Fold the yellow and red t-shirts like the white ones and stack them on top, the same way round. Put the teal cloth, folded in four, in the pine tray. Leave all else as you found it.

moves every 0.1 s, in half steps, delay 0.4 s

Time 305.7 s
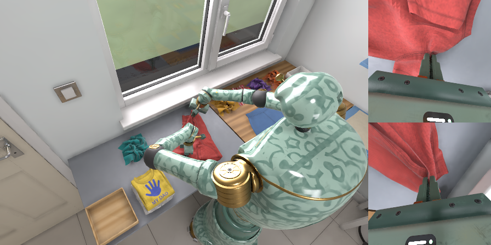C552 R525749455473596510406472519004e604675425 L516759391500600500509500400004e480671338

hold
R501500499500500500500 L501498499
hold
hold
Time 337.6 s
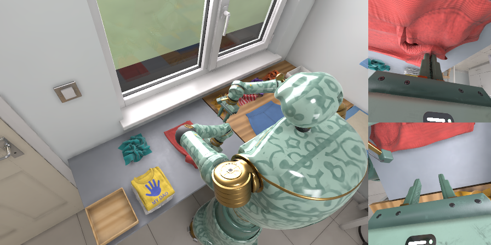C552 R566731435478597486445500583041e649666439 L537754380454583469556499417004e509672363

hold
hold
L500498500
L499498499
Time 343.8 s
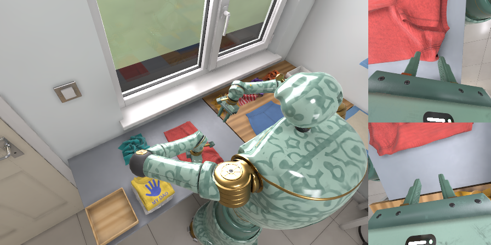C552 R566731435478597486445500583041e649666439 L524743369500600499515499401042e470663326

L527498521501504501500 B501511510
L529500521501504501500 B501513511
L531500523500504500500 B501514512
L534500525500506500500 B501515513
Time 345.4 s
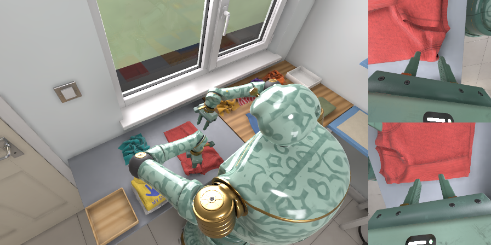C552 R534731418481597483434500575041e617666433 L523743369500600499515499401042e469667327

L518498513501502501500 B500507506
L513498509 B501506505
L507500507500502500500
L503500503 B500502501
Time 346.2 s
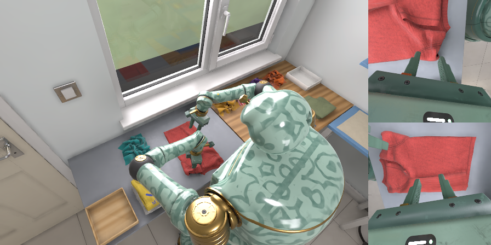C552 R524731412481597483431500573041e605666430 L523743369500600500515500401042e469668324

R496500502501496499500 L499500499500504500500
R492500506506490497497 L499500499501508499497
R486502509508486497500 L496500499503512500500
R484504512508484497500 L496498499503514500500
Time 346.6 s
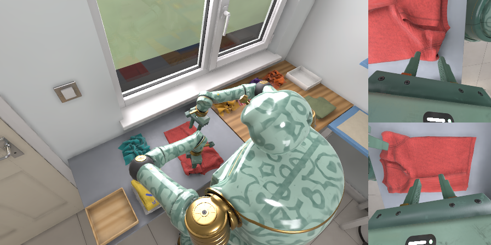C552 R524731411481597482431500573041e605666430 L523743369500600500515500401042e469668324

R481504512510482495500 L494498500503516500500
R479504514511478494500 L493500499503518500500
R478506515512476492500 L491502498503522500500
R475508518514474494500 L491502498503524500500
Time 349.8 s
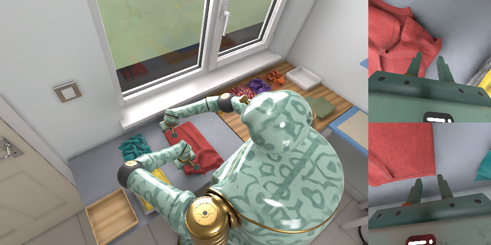C552 R485753428484595526417501445035e558668409 L514753368515598509418517445036e461665317

L501498499
hold
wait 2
R503508500 L499508499
R506518500 L500516497501500501503
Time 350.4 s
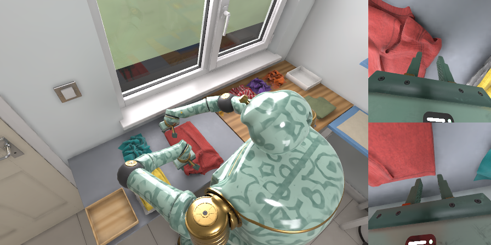C552 R485753428483595526417500445035e558668409 L514753368515598509418517445036e461665317

R506528500 L500524497
R506530500 L500528500
R507528501499500501500 L499528499e507512501
R506522500 L500522497
R504512498
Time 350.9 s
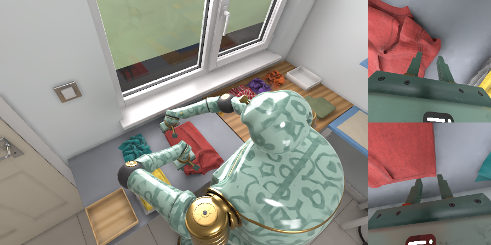C552 R485755428483595526417500445035e558669408 L514755368514599509418517445038e462666317

L501504499
R500498500500500500497
hold
L500498500
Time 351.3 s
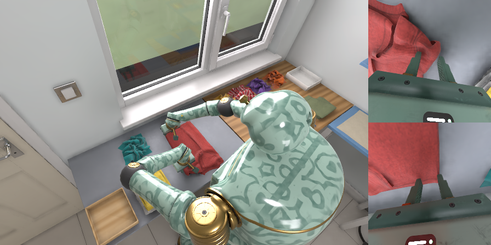C552 R486761428483595525417500445035e558673406 L514760367514599510418517445039e463669317

hold
hold
hold
R501498499500500500503
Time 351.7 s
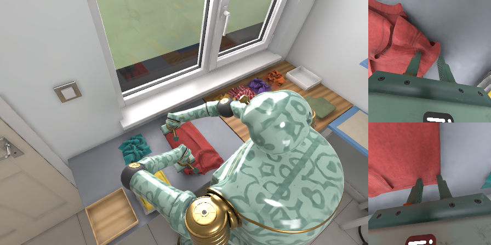C552 R487761428483595525417500445032e558673405 L514761367514599510418517445039e463669317

hold
R501502501 L501502499
R499504501500500500497 L501504499
R499506501 L500506500
R500504500 L501506501
R501504501 L501506501
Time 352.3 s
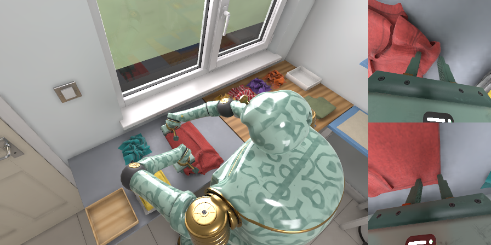C552 R487761428483595525417500445035e559673406 L514761367514599510418517445039e463669317

R501506501
hold
L501506501501500499496
L503504500
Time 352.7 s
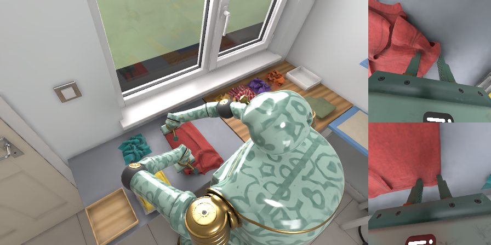C552 R486762428483595525417499445032e558674404 L514761367514599510418517445039e464670317

R503506503500500500495 L506504503501500499493
R504506504
R504504504500500500493 L506502505501500499494
R504504504 L507502507
R504506504500500500497 L506502505501500499496
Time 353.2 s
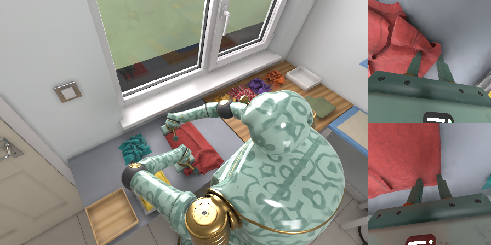C552 R486762428483595525417500445032e558674404 L514761367513599510418516445036e464670317

R506504505 L506502503
R506504505500500500497 L504502504501500499496
R506506505 L506502503
R506506503500500500497 L503502503500500500496
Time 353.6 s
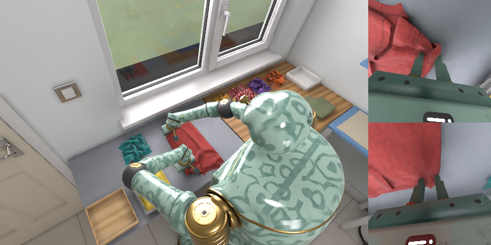C552 R487762429483595525417500444024e558674405 L515762368514599510418517445027e464670318

R506504503 L504504504
R506506503500500500496 L504502504500500500496
R507506504 L504502504
R507506504500500500497 L503502503500500500496
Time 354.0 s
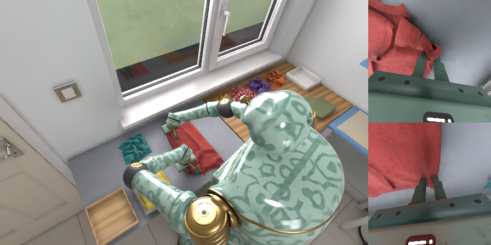C552 R487762429483595525417500444018e559674405 L516762368514598510418517446020e465670318

L503504503
R506506503499500499495 L504504501500500500495
R507506504 L506502503500500500495
R509506505 L504504501
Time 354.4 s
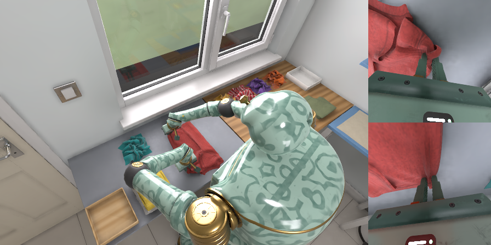C552 R488762430482595525417500444012e560674406 L517762369514599510418517445013e466671319

hold
hold
R503506503501500499490 L500504500500500500490
hold
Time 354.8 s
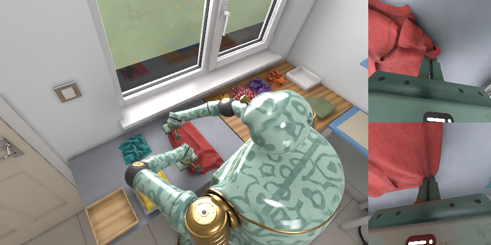C552 R489762430482595525417499444004e560674407 L518762370514598510418518446005e466671319

hold
hold
hold
R501502501500502500500 L499500499
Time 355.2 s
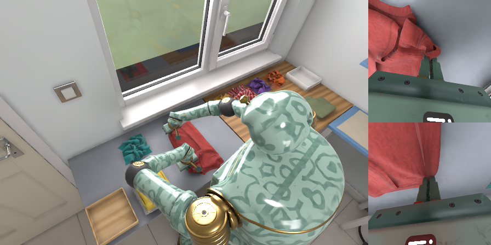C552 R489762430483595525417500444003e560674407 L518762370514598510418518446004e466671319

R501498501 L499494499499500501500
R501492501 L499486499497500503500
R503486500 L500478500497500503500
R501482499 L501474499497500503500
R501482499 L500472497496500504500
R501480499500500503500 L503466500493500505500
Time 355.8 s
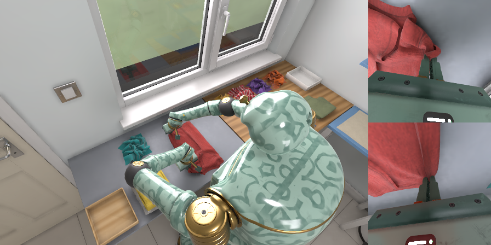C552 R489762431483595525417500445003e560673407 L518761370514599510418517445004e466671319

R503478500497498506500 L506460503492500506500
R507478504496498507500 L515458508489500509500
R509482505495498509500 L522462512488500511500
R510488507493496510500 L526476516486500512500
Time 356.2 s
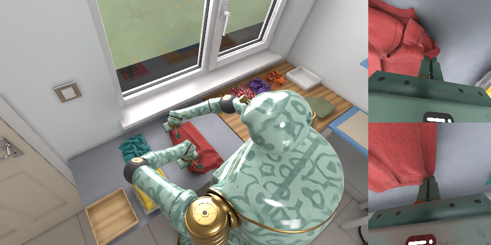C552 R489759430483595525417500445003e562671410 L518755370511599507418514445004e465667321

R512496505491494513500 L528490520486502512500
R513502506491494516500 L532502521485502513500
R513504509491494516500 L536508522485500513500
R513508509490494517500 L535514521488500513500
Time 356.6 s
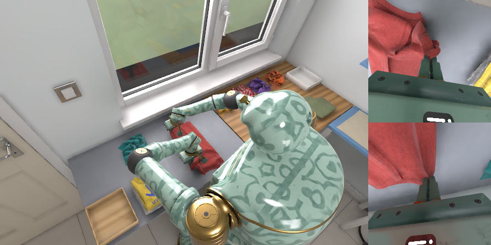C552 R491755431477595522418494444003e566669415 L521747372505600500417504444004e468661327

R510510507488492519500 L531518520489502512500
R510514504488492519500 L526522516489502509500
R509514505490494517500 L523524513489502509500
R507514504489494515500 L517526510492502509500e556528507
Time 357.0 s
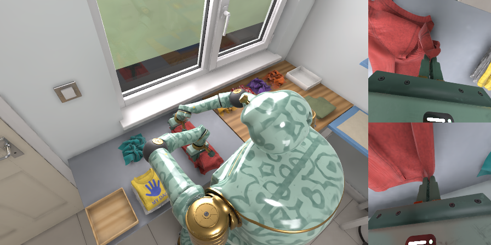C552 R493755433467593515422481441003e575671419 L528748376497599488417491445004e481660337

R504512501489494515500 L513524509495500509500e547530502
R504510501491496513500 L510522507496500507500e540524498
R503510500495496512500 L509518505497502506500e532520497
R501508501496496510500 L507514501499502504500e524522495
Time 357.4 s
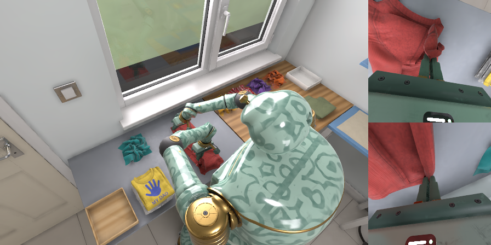C552 R495758434455589505428467439003e582675421 L533753380490597480417481448004e495663343

R501506501496498507500 L503512500e515526492
L501506501499500501500
R501502499
hold
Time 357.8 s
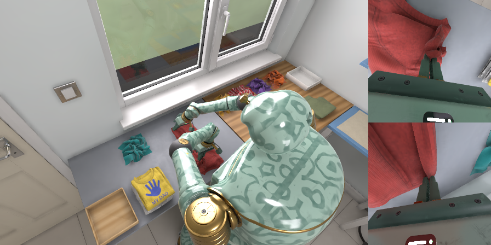C552 R496761434447585498433458439003e586678420 L535758381485596477418475449004e504669343

hold
R500500500500500500510
R500500500501500499503 L501500499503500500510
R500498500 L501498499503500500506
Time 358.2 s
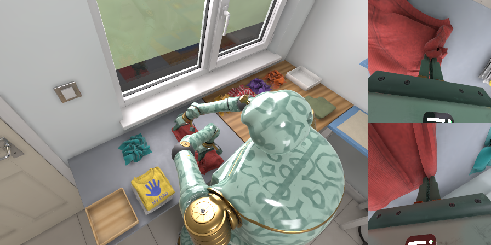C552 R496761434446584497434455439003e587679419 L535759381484596476418474449004e506672342

R499496499501500499505
R500496500501500496509 L503496500501498499503
R500498500503500494500 L504496501503498497500
R501498501504502493500 L506496503505500494500
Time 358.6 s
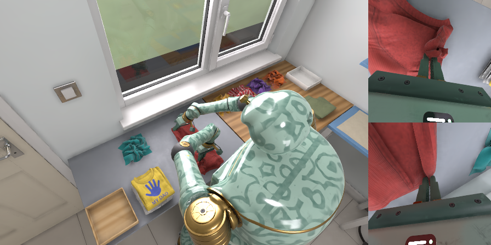C552 R496761434446584497434456439005e587679419 L535759381484596478418475449014e506672342

R504498501507502493500 L512498505508500491500
R507498504505504491500 L517498508508498488500
R513500506507504490500 L525500514509498487500
R515500508508504488500 L528500517511498485500
